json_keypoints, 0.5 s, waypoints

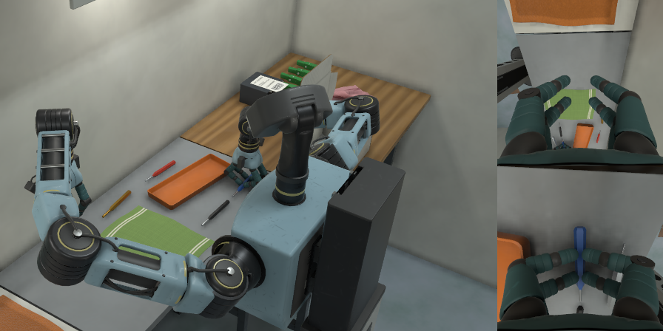R 366 -404 -3, 0 0 -100, -100 -5 0, 3, tips 19 -9 108, 19 10 109, -19 10 109, -19 -9 109. L 492 187 230, 0 0 -100, 100 -3 0, 27, tips 19 22 131, 19 -22 131, -19 -22 131, -19 22 131. Base. Camera -365 991 1162, 38 -73 -57, -86 -50 7
{"right": {"points": [365.8, -404.0, 117.2, 377.0, -403.3, -2.8, 354.1, -404.6, -2.7], "thumb": [18.6, -9.4, 108.5], "index": [18.6, 9.7, 108.6], "middle": [-18.6, 9.6, 108.8], "ring": [-18.6, -9.4, 108.8]}, "left": {"points": [492.8, 187.8, 349.9, 516.0, 186.8, 229.9, 468.7, 188.1, 230.0], "thumb": [18.6, 22.0, 131.3], "index": [18.6, -21.5, 131.2], "middle": [-18.6, -21.5, 131.2], "ring": [-18.6, 21.7, 130.9]}, "base": [0.0, 0.0, 0.000]}

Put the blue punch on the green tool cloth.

{"right": {"points": [370.5, -384.0, 161.7, 380.2, -383.5, 41.7, 360.2, -384.5, 41.7], "thumb": [18.6, -1.4, 101.5], "index": [18.6, -3.3, 97.7], "middle": [-18.6, -3.4, 96.8], "ring": [-18.6, 3.6, 97.9]}, "left": {"points": [492.8, 188.0, 349.7, 516.0, 187.0, 229.7, 468.7, 188.3, 229.8], "thumb": [18.5, 21.5, 131.1], "index": [18.6, -21.9, 131.3], "middle": [-18.6, -21.9, 131.3], "ring": [-18.6, 22.4, 131.3]}, "base": [-0.2, -0.2, 0.000]}
